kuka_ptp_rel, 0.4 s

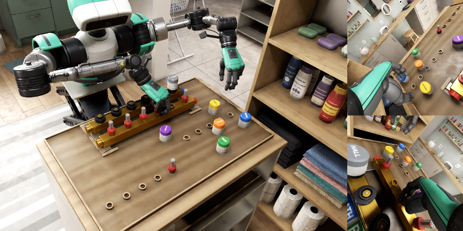R joints 128 29 -95 116 76 -66 62, 482 58 931, 2 1 -100, 86 52 2, 0, tips 23 48 117, 22 56 122, 3 63 122, -10 43 56, -22 42 50. L joints 137 70 -97 98 97 -73 11, 574 308 1022, 0 -1 -100, -94 33 0, 47, tips 15 -16 124, 24 -78 125, 6 -78 125, -10 -40 66, -21 -39 59. Torso joints 130. Base. Camera 1216 -488 1707, -57 49 -66, 60 80 6

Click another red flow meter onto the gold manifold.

R: PTP_REL {A1 0.44, A2 0.09, A3 0.67, A4 -0.18, A5 0.89, A6 -0.52, A7 -0.47}
R: SET_thumb({thumb_x -2.7, thumb_y -11.7, thumb_z 13.1})
R: SET_index({index_x 0.6, index_y 2.7, index_z 3.0})
R: SET_middle({middle_x 0.3, middle_y 1.9, middle_z 4.2})
L: PTP_REL {A1 0.04, A2 0.09, A3 0.00, A4 0.23, A5 -0.06, A6 -0.02, A7 0.13}
L: GRIP(47.5)
SET_base({forward 0.4, left 0.0, turn_left -0.01})
